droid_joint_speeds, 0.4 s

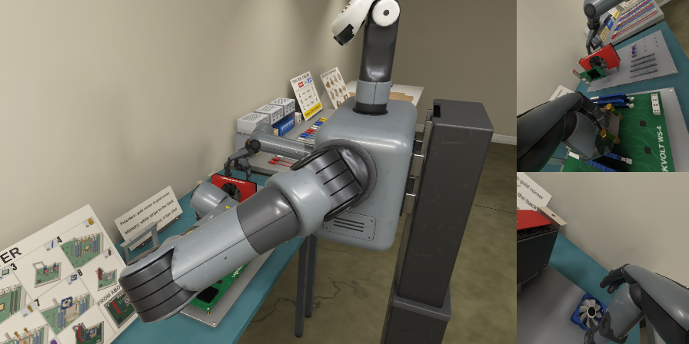R joints 7 43 -3 95 37 -62 11, 584 -441 55, 0 1 -100, 100 -5 0, 76, tips 17 0 123, 28 93 125, 6 93 124, -13 41 67. L joints 48 58 -79 130 35 -48 39, 427 10 79, -1 1 -100, -58 82 1, 18, tips 17 -30 123, 25 -64 125, 6 -64 125, -13 -40 66. Torso joints 710. Base. Camera -33 741 702, 37 -83 -43, -91 -41 0

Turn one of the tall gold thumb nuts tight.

[0.00, 0.00, 0.00, 0.00, -0.01, 0.01, 0.00, 0.21, 0.000, 0.000, 0.000, 0.000, 0.000, 0.000, 0.000, 0.000, 0.000, 0.000, 0.000, 0.000, -0.44, -0.76, 0.13, -0.13, -1.04, -1.68, 1.79, 0.81, 0.000, 0.000, 0.000, 0.000, 0.000, 0.000, 0.000, 0.000, 0.000, 0.000, 0.000, 0.000, 0.004, 0.000, 0.000, 0.000]
